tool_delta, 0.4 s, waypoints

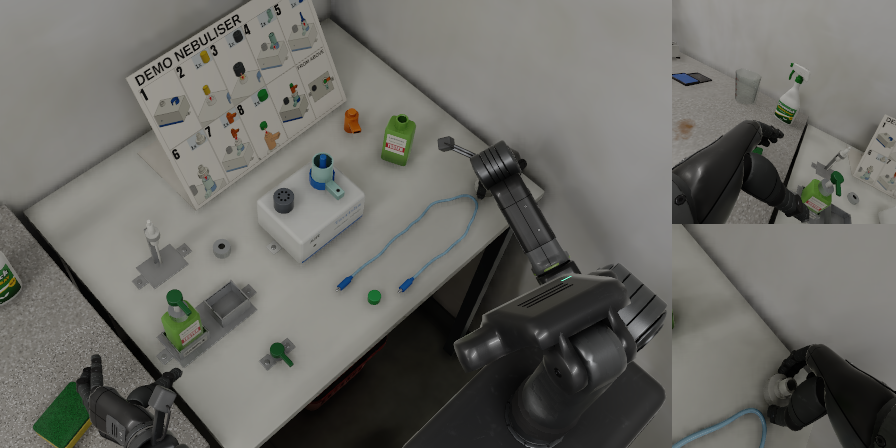R 370 1304 903, 0 100 0, 48 0 87, 46, tips 15 16 125, 23 77 126, 6 76 125, -10 40 67, -21 39 60. L -242 1090 409, 10 57 81, 99 0 -12, 96, tips 15 12 123, 21 -106 124, 4 -106 125, -13 -107 122, -28 -104 102. Base. Camera 1322, 4 85 52, 100 -5 0

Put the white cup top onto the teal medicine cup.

R502498480500500498495t501506499i500495500m501496499r499500500l500500500 L500500500500500500500 B500500500
